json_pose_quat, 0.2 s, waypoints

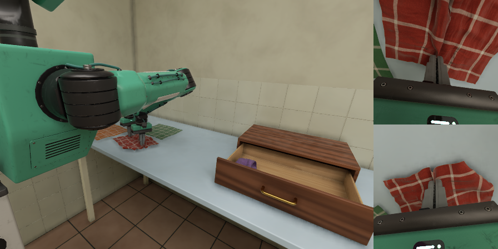R 561 86 24, -1 0 -100, -90 44 0, 2. L 624 252 22, 0 0 -100, -97 23 0, 2. Base. Camera -153 -612 462, 83 46 -31, 50 -87 4
{"right": {"position": [0.561, 0.086, 0.024], "rotation": [0.003, 0.529, -0.849, -0.001], "gripper": 0.002}, "left": {"position": [0.624, 0.252, 0.022], "rotation": [0.001, -0.619, 0.785, -0.001], "gripper": 0.002}, "base": [0.000, 0.000, 0.000]}

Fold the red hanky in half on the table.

{"right": {"position": [0.559, 0.086, 0.030], "gripper": 0.000}, "left": {"position": [0.622, 0.252, 0.030], "gripper": 0.000}, "base": [0.000, 0.000, 0.001]}
